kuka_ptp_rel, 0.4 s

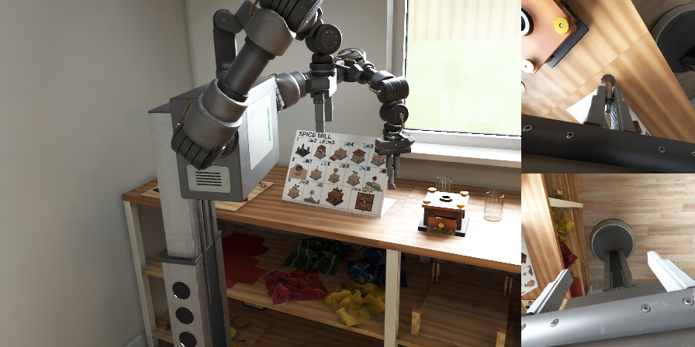R joints 141 7 -89 119 -66 47 -147, 318 -21 467, 0 0 -100, 0 -100 0, 110. L joints 109 53 -119 112 -73 6 -97, 473 384 194, 0 0 -100, -90 -43 0, 10. Torso joints 830. Base. Camera 543 -1225 755, -30 90 -33, 95 30 -6

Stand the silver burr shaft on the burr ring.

R: PTP_REL {A1 0.11, A2 -0.05, A3 0.26, A4 0.19, A5 0.06, A6 0.05, A7 0.39}
L: PTP_REL {A1 0.15, A2 0.34, A3 0.01, A4 0.52, A5 -0.08, A6 -0.15, A7 0.16}
L: GRIP(0.1)
SET_base({forward 56.7, left -2.3, turn_left -4.95})
